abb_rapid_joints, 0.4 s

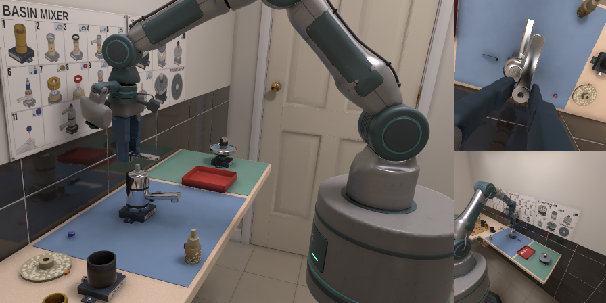R joints 2 38 83 0 58 14, 657 -16 173, 1 0 -100, 27 96 1, 29. Torso joints 169. Base. Camera 396 845 472, 1 -95 -30, -100 -3 7
MoveAbsJ [1.5,38.2,83.5,0.2,57.6,13.9], vmax, fine, tool0;
g_MoveTo 28.7;
Set_torso [168.6];
Set_base [0.0,0.0,0.0];

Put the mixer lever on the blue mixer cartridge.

MoveAbsJ [2.5,36.8,87.0,0.2,55.7,12.6], vmax, fine, tool0;
g_MoveTo 18.2;
Set_base [0.0,-0.1,0.0];
